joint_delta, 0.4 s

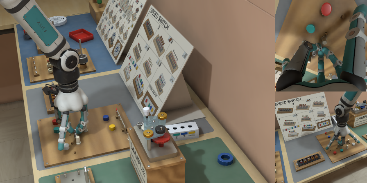R joints -21 44 108 0 28 38, 524 182 824, 0 0 -100, 96 -29 0, 8, tips 0 -13 147, 107 -35 134, 7 8 147, -7 10 147, -110 -36 131. Torso joints 720. Camera 335 -1027 1642, 28 82 -50, 93 -35 -6

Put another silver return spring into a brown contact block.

R499482506500512501492t500504498i500500500m498497498r502498498l507502506
